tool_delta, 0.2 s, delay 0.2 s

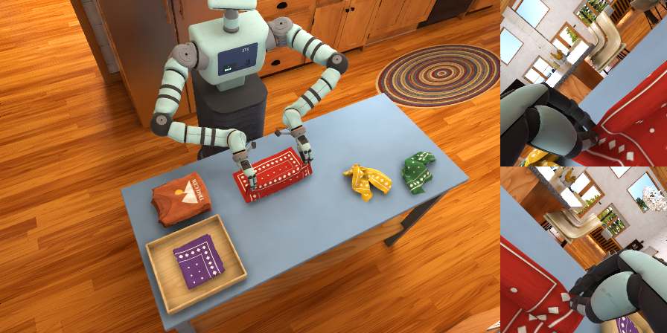R 40 1162 703, 14 93 -34, 36 -37 -86, 0, tips 13 37 103, 19 46 105, 4 46 104. L 270 1164 833, 18 93 -32, -46 36 81, 0, tips 13 -35 103, 17 -47 105, 3 -46 104. Base. Camera 2098, 2 82 57, 100 -3 0

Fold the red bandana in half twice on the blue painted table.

R500474500492505491500t502514494i497491495m500495498 L499527500509504509501t501487494i500512495m500503498
